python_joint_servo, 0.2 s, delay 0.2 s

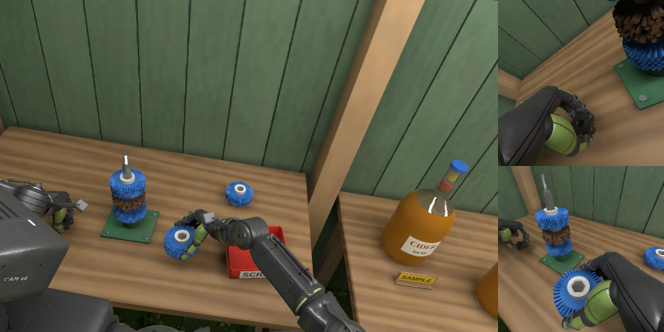R joints 65 74 -70 119 101 -40 28, 416 -173 881, -21 58 -79, 94 34 1, 83, tips 14 -1 125, 21 98 126, 4 95 126, -13 96 122, -28 97 106. L joints 108 40 -126 124 48 -70 110, 453 166 805, 0 0 -100, -98 -22 0, 24, tips 14 -26 124, 26 -66 126, 4 -65 125, -10 -43 56, -22 -42 51. Torso joints 312. Base. Camera -165 -291 1674, 75 -1 -66, 12 -98 15
right.servo_j([1.132, 1.300, -1.226, 2.081, 1.763, -0.705, 0.483])
right.gripper.move(0.083)
right.move_thumb(0.014, -0.001, 0.125)
right.move_index(0.021, 0.098, 0.126)
right.move_middle(0.004, 0.095, 0.126)
right.move_ring(-0.013, 0.096, 0.122)
right.move_little(-0.028, 0.097, 0.106)
left.servo_j([1.892, 0.693, -2.208, 2.172, 0.846, -1.220, 1.920])
left.gripper.move(0.024)
left.move_thumb(0.014, -0.026, 0.124)
left.move_index(0.026, -0.066, 0.126)
left.move_middle(0.004, -0.065, 0.125)
left.move_ring(-0.010, -0.043, 0.056)
left.move_little(-0.022, -0.042, 0.051)
torso.move(0.312)
base.move(0.000, 0.000, 0.000)

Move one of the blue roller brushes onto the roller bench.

right.servo_j([1.026, 1.296, -1.347, 2.020, 1.772, -0.539, 0.314])
right.gripper.move(0.068)
right.move_thumb(0.018, 0.045, 0.121)
right.move_index(0.020, 0.070, 0.128)
right.move_middle(0.004, 0.085, 0.126)
right.move_little(-0.028, 0.097, 0.107)
left.servo_j([1.892, 0.693, -2.208, 2.171, 0.847, -1.220, 1.920])
left.gripper.move(0.010)
left.move_thumb(0.015, -0.049, 0.117)
left.move_index(0.022, -0.052, 0.122)
left.move_middle(0.006, -0.050, 0.117)
left.move_ring(-0.011, -0.043, 0.055)
left.move_little(-0.021, -0.041, 0.051)
